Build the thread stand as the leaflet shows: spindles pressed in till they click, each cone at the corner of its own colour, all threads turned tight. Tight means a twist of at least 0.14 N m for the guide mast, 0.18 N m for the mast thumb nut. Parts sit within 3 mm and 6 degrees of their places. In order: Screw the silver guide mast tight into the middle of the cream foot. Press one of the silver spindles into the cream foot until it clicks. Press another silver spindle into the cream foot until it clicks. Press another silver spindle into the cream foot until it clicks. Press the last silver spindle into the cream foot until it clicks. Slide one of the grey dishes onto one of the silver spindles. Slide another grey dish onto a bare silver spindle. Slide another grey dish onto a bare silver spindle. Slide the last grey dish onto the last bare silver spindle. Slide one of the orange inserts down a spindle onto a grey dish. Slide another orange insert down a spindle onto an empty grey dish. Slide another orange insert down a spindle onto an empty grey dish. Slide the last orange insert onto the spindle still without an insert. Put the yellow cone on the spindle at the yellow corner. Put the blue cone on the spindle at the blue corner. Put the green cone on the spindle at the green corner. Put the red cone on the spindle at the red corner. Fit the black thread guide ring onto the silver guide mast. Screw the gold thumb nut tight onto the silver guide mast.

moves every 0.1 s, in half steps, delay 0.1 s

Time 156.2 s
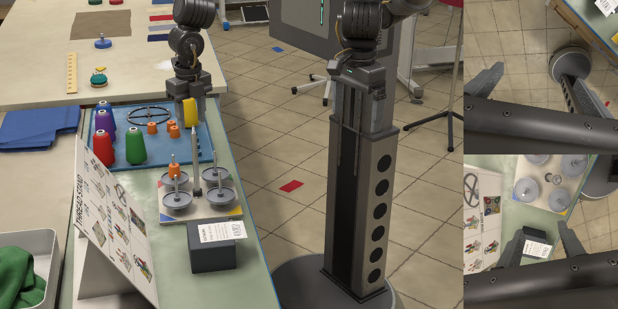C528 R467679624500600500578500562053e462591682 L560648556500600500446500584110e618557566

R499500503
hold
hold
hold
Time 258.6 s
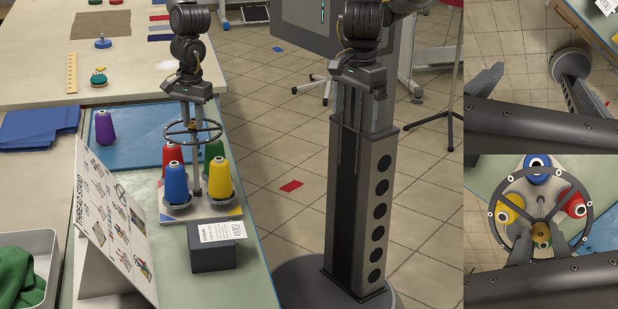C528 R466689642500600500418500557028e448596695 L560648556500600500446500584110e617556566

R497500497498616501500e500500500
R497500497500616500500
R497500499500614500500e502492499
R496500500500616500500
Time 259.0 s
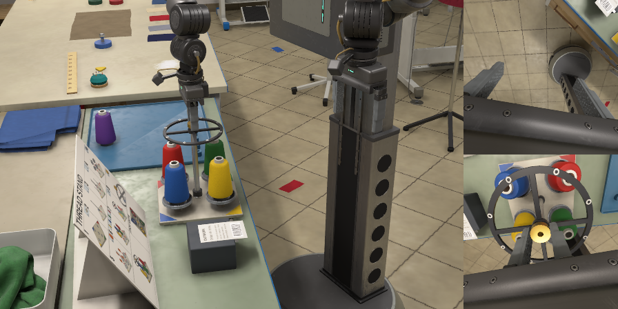C528 R466690642500600500485500599028e448597695 L560648556500600500446500584110e617556566

R496500500501614502500e502492499
R496500500501616502500e500498500
R496500502501616502500e505490496
R496500502500614500500e500500500
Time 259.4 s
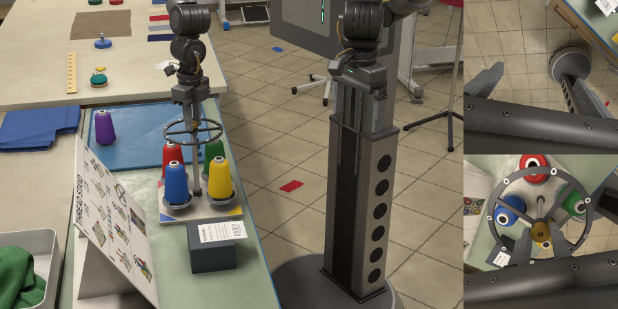C528 R466690642500600500563500578028e448597695 L560648556500600500446500584110e617556566

R496500502500614500500e500500500
R496500502500616500500e500500500
R498500501500616500500e500498500
R499500503500616500500e500500500
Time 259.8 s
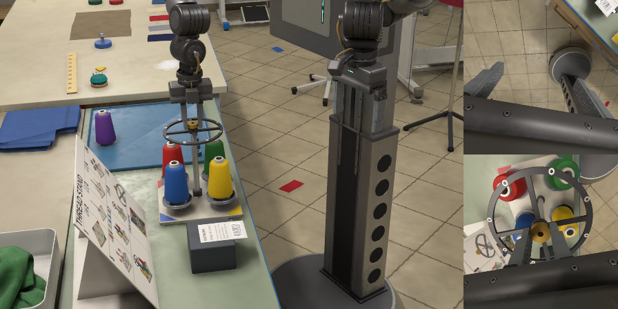C528 R466690642500600500598500518028e448596695 L560648556500600500446500584110e617556566

R499500503500616500500
R499500503500586500500
R499500503500542500500
hold
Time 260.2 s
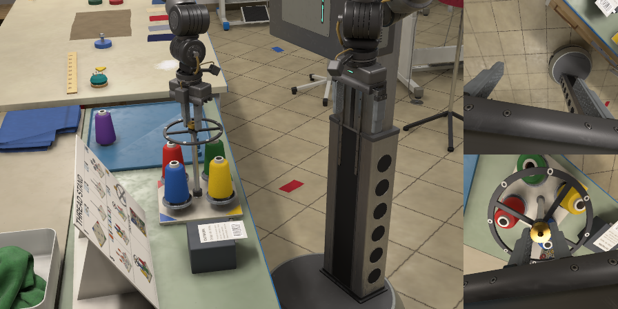C528 R466690642500600500578500437028e448598696 L560648556500600500446500584110e617556566

hold
R501500502500500500511
hold
hold
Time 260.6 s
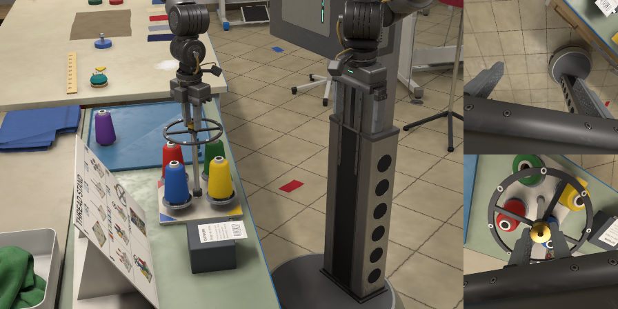C528 R466690642500600500575500433028e447599696 L560648556500600500446500584110e617556566

R500500500
hold
R500500500500472500500e505488496
R500500500500432500500
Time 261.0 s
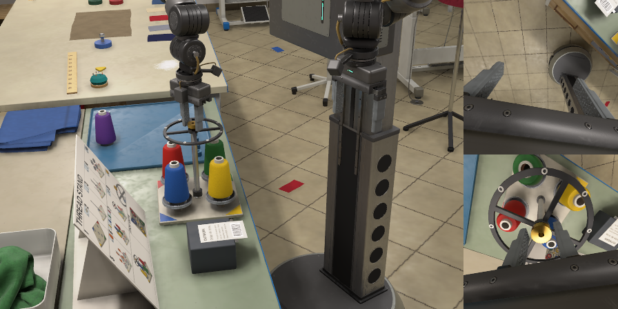C528 R466690642500600500575500433039e448599696 L560648556500600500446500584110e617556566

R500498500500402500500
R500500500500392500500e510472493
R500498500500392500500
R501500502500392500500
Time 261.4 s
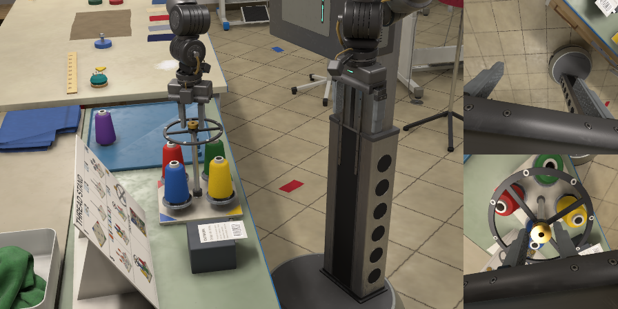C528 R466690642500600500597500477039e449594695 L560648556500600500446500584110e617556566

R501498502500392500500
R500500500500392500500e514470492
R500500500500392500500
R500500500500392500500
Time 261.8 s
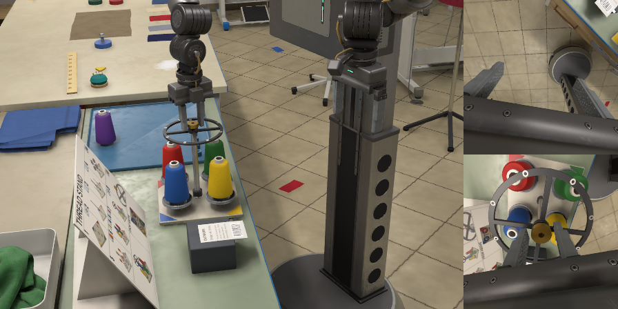C528 R466690642500600500580500560039e451589693 L560648556500600500446500584110e617556566

R500500500500392500500
R500498500500390500500e518472490
R501498502500392500500e511480495
R499498503500392500500
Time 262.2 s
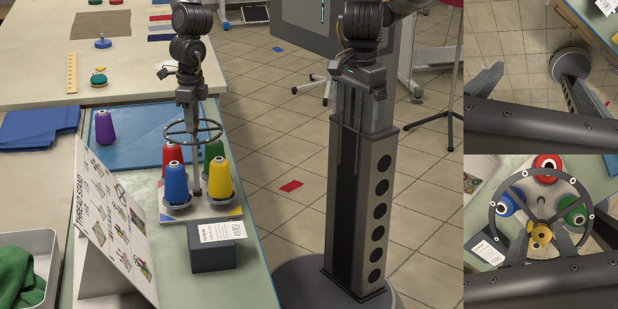C528 R466690642500600500516500599039e454584691 L560648556500600500446500584110e617556566

R500500500500392500500e497500503
R500500500500390500500
R500502500500392500500e496506502
R500500500500392500500
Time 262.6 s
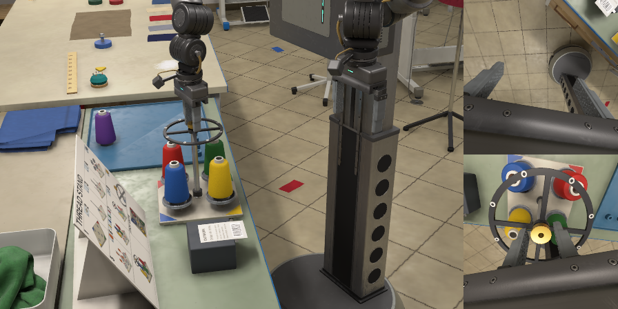C528 R466690642500600500450500587039e455582691 L560648556500600500446500584110e617556566

R500500500500392500500e497500503
R500498500500392500500e497500503
R500500500500392500500e493506505
R500500500499390498500
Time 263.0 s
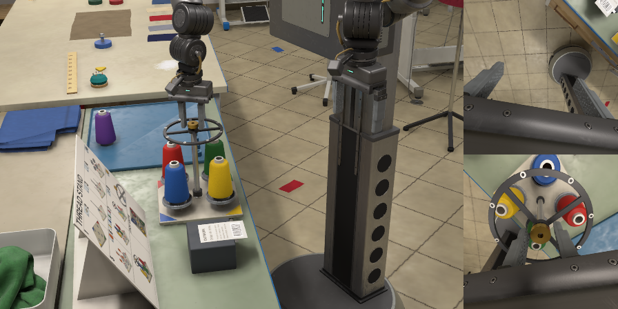C528 R466690642500600500402500518039e455583691 L560648556500600500446500584110e617556566

R499500503500392500500e500498500
R500500500500392500500e498502501
R500500500500392500500e498504501
R500500500500392500500e500500500
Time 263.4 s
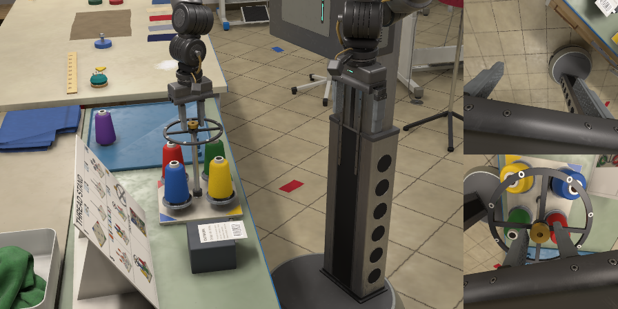C528 R466690642500600500417500444039e455583691 L560648556500600500446500584110e617556566

R501500502500418500500e498504501
R501500502500460500500
R500500500500490500500
R498498501500500500461
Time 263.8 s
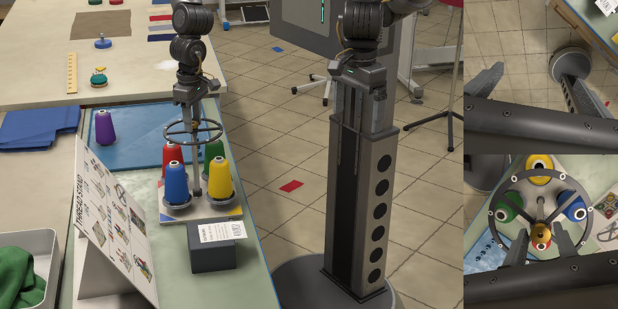C528 R466690642500600500459500409039e455583691 L560648556500600500446500584110e617556566

hold
hold
hold
hold
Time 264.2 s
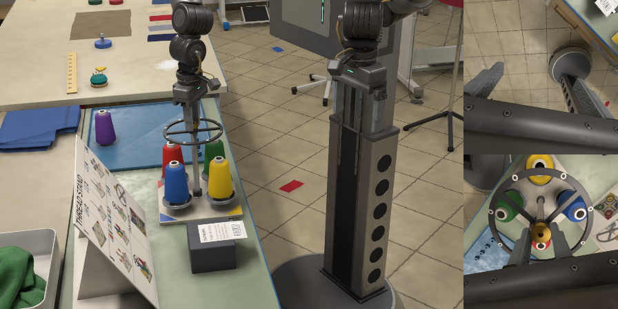C528 R466690642500600500459500409030e455583691 L560648556500600500446500584110e617556566

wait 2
R500500500500526500500
R500500500500570500500
R500500500500600500500
R500500500500608500500
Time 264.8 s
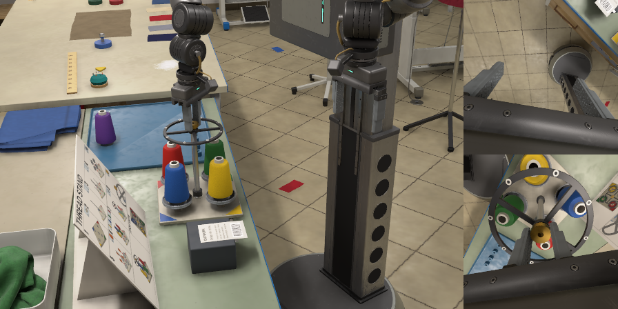C528 R466690642500600500440500420029e454585692 L560648556500600500446500584110e617556566

R499500498500608500500
R499500498500610500500
R499500498498610501500
R499500498498612501500
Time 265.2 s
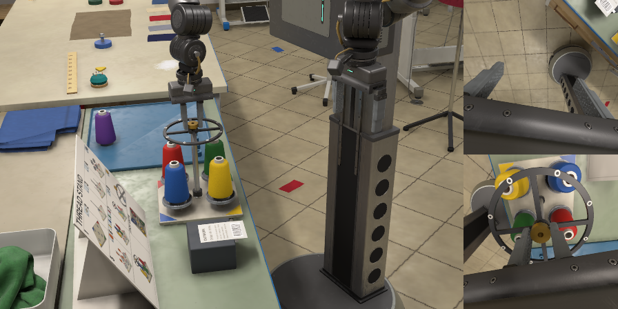C528 R466690642500600501401500484029e451591694 L560648556500600500446500584110e617556566

R499500498500610500500
R497500499500610500500e492522506
R497500499500610500500e495508504
R497500499498612501500e500502500
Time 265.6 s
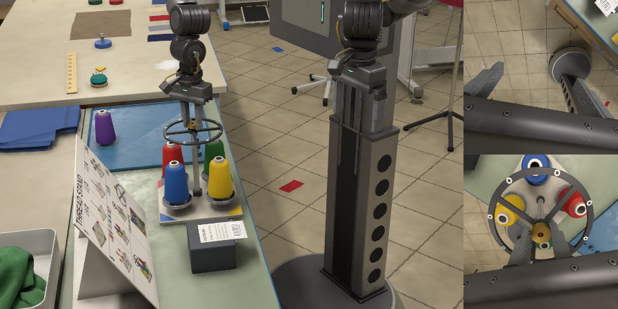C528 R466690642500600500419500559029e448596695 L560648556500600500446500584110e617556566

R497500499498610501500e500502500
R497500499500610500500e500498500
R497500499500610500500e500500500
R497500499500612500500e502494499
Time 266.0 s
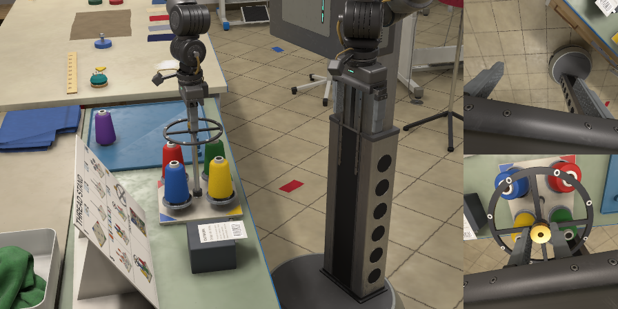C528 R466690642500600500484500599029e448597695 L560648556500600500446500584110e617556566

R497500499500610500500
R498500501501610502500e500498500
R498500501500598500500e500498500
R498500501500578500500
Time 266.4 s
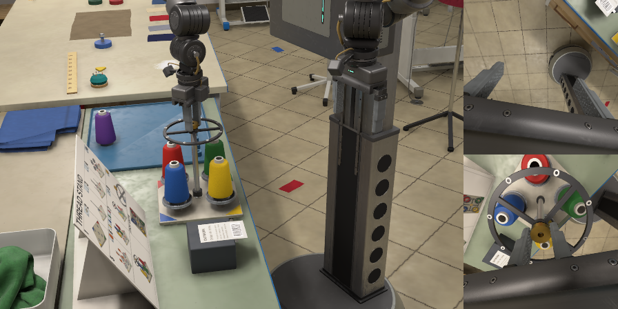C528 R466690642500600500559500581029e448597695 L560648556500600500446500584110e617556566

R498500501500562500500e500500500
R498500501500558500500e505492496
R498500501500558500500
R498500501500558500500
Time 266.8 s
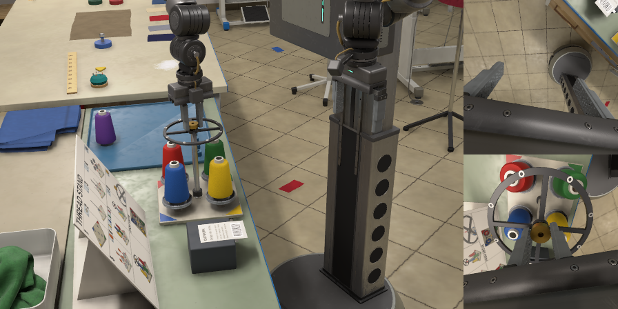C528 R466690642500600500590500543029e448596695 L560648556500600500446500584110e617556566

R498500501500548500500e500504500
R498500501500534500500
R500500500501524502500e505490496
R499500498501520502500
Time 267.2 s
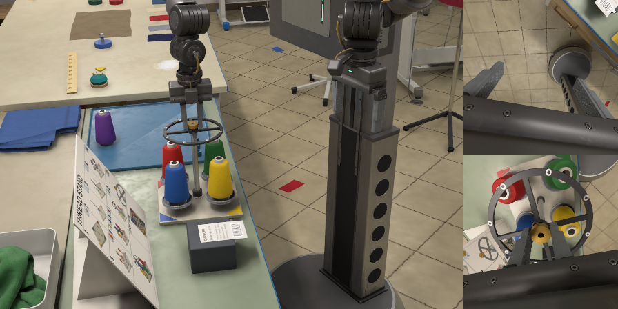C528 R466690642500600500599500513029e448597695 L560648556500600500446500584110e617556566

R499500498500518500500e505488496
R498500501500520500500
R500500500500500500500
hold
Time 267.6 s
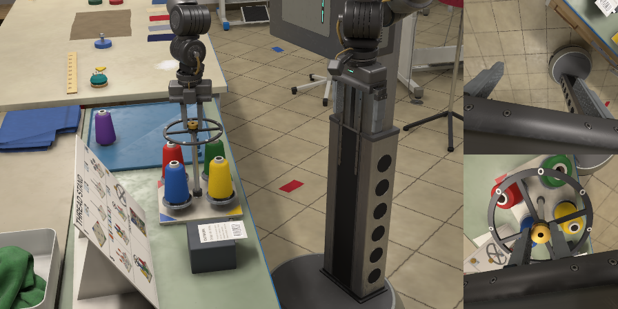C528 R466690642500600500600500497029e449595695 L560648556500600500446500584110e617556566

hold
hold
hold
R500500500500538500500
R500500500500578500500e498508501
